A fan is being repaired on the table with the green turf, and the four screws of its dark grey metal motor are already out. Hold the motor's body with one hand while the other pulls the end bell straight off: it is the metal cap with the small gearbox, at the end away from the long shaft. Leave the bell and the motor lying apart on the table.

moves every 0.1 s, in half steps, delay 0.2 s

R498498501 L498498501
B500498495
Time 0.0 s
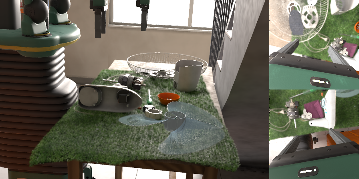C518 R465569643499600500493500400110e396470665 L514572725500600500492500400110e442485750

B501493481
R497496499 L497496499 B502486464
B502480450
B502476441
B503475438
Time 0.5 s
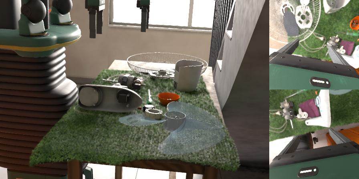C518 R458569632499600500483499401110e391470658 L515572708500600499483499402110e445485738

B503477440
B502480448
B501486462
B501493479
hold
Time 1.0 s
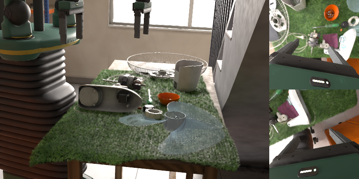C518 R438570603500600501463501407110e378470645 L508572666500600501463501407110e448485712

hold
hold
hold
hold
hold
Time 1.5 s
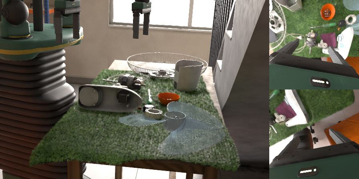C518 R437569604499600500462500407110e378470645 L509572666500600500462500408110e448485712

hold
hold
hold
hold
R512506525491498494483 L501512504499498499488
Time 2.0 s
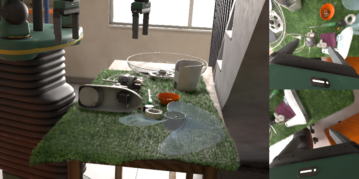C518 R437569603500600501462500407110e378470644 L508572665500600500462500408110e448485711

R526516551483498489500 L507530504499496496500
R537524573477496486500 L510544507499496496500
R543528585476494482500 L510552510499496496500
R547532592477492480500 L510556510497494494500
R550534592480492480500 L509556508497494494500
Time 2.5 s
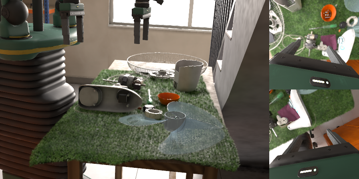C518 R444575616509599486464490407093e373470650 L510581666502600500464500407098e450487710

R550536592486492480500 L504556507497494494500
R549536590490492479500 L501556507497494494500
R549536590494492477500 L499556504497496494500
R549538590498492479500 L496556504500496494500
R549540587503494480500 L493552504499496496500
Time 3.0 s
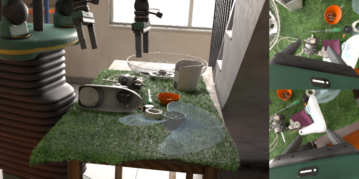C518 R456583637526593474468483407093e377470651 L512596667506600498469500405098e452489709

R550540586504494479500 L493546504499496496500
R550542586506494480500 L493536504
R553546586506494480500 L492526503
R554550582507496482500 L494512503499498499500
R557554576507496482500
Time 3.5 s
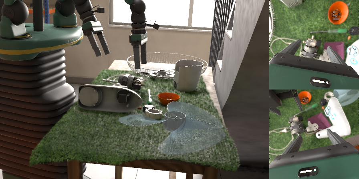C518 R471596662545587478470491405093e401475649 L510609668510599497472500404098e454492706

R557556562506498483500e596556516
R551556548506498486500e588560511
R541550527504498490500
R533538510501498493500
R518520498
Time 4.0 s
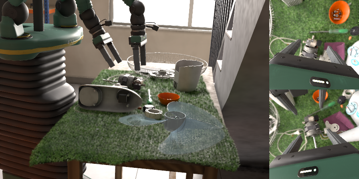C518 R484611677555582483472499404093e424489654 L510610668510599497473500404098e454492706

R506506497
R500498497501500499500
hold
R499496499
hold
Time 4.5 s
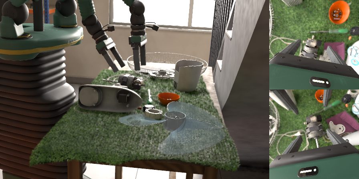C518 R487614677556581484472500404093e427492654 L510609668510599497472500404098e454492706

hold
R496494499 L496496499
hold
L496496499
hold
hold
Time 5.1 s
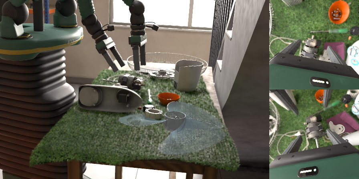C518 R486614677556581484472500404093e426491654 L510609668510599497473500404098e454492706

R518528493 L504538499
R538558487 L508578497
R547568484 L510590496
R542558486 L508574497
R530542490 L504552499
R517528494 L497534500
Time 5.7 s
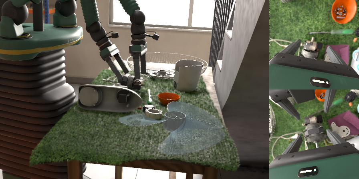C518 R494625675556581484472500404093e436502654 L512624667509600497472500404098e461501701

R510516496 L497520500
R504508496 L499510499
R503502497 L500504500
hold
hold
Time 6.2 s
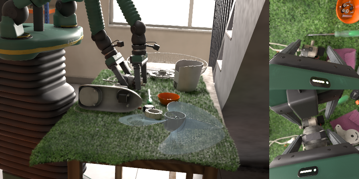C518 R498632674556581484472500404093e440507653 L513632667510599497473500404098e463505699

R497496500500500500460 L497496500500500500460
R497498500500500500460 L497498500500500500460
R500498500500500500460 L497498500500500500460
R500500500500500500490 L499498501501500499460
R499500499500500500490 L499498501501500499490
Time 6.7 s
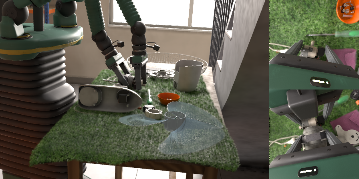C518 R499632673556581484472500404077e440507653 L513632667510599497472500404077e463506699

R499500499500500500490 L499498501500500500490
L499498501500500500490
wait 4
L504498499
L510498499
L518498496
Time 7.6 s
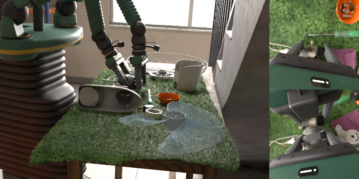C518 R499632673556581484473500404078e440507653 L513632667510599497473500404076e463506699

L525496494
L534496491500502497500
L525500491
L530496490
L532492490
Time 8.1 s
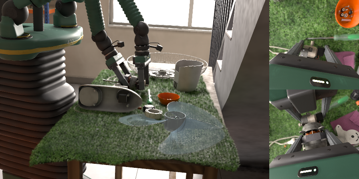C518 R499632673557581484472500404078e440507653 L517633666509600497472500404077e465508699

L531480497
L524470504
L513474507
L503486503
hold
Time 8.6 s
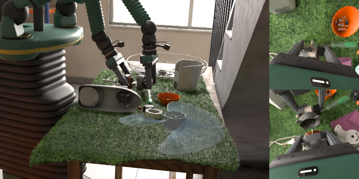C518 R499632673557581484472500404078e440507653 L525629666510599497472500404076e468510700

hold
L503490523504506507500
L510486549507514516500
L516488572510518524500
L518496582512520528500
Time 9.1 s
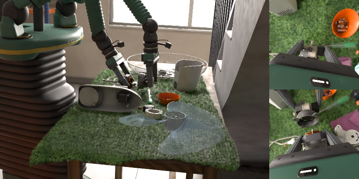C518 R499632673557581484473500404078e440507653 L526628669507600499469501405076e470511703

L518510579510522527500
R497500500 L516522569510520524500
L509532548509514517500
L504536527506508508500
L499528510503504503500
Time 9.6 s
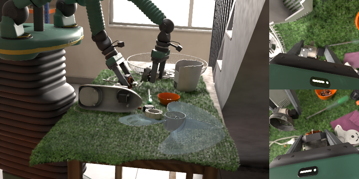C518 R499632673557581484472500404078e440507653 L531630687486599507453500412076e479522710

L497516503
hold
hold
R497500500500500500516 L499500499500500500526
hold
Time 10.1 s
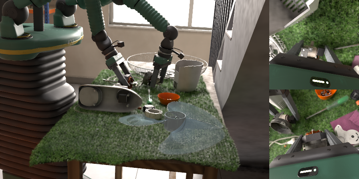C518 R499632673557581484472500404078e440507653 L532636690482598510450500413076e482530710

hold
hold
R494492500 L497492500500500497500
R486480503 L499476499499500496500
R475464506 L500456497496500493500
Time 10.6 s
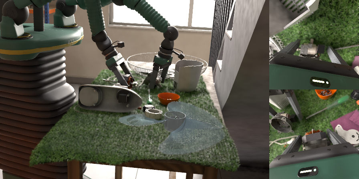C518 R499632674557581484472500404094e440508653 L532637690481598510450500413102e482531710

R462446510 L500430497493500487500
R452430512 L499410499493500484500
R451422513 L494404500490500485500
R453420513 L489410503491500486500
R463428509 L489424506493500487500
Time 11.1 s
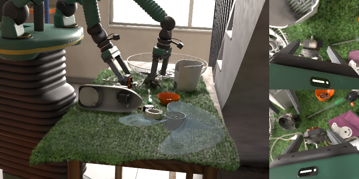C518 R491620676557581484472500404094e430495654 L533621690491599505450500414102e475511714

R475440506 L487440504496500490500
R487464502 L492466503497500494500
hold
hold
L499498499
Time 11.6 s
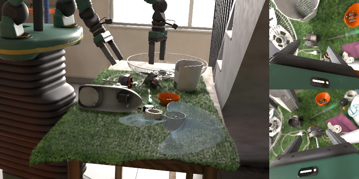C518 R484605678557581484472500404094e419485653 L530607691501600500450500414102e468499718

hold
hold
hold
hold
hold
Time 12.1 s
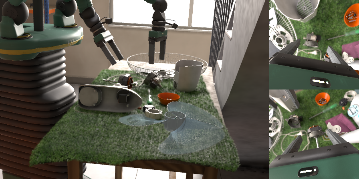C518 R484606678557581484472500404094e419485654 L530607691500600500450500414102e468499718

hold
hold
hold
hold
hold
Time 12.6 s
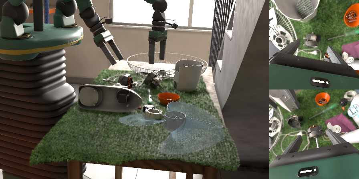C518 R484606678557581484472500404094e419485654 L530607691500600500450500414102e468499718

hold
hold
hold
hold
hold
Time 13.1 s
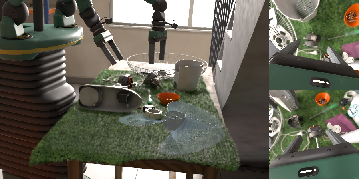C518 R484606678557581484472500404094e419485654 L530607691500600500450500414102e468499718

done
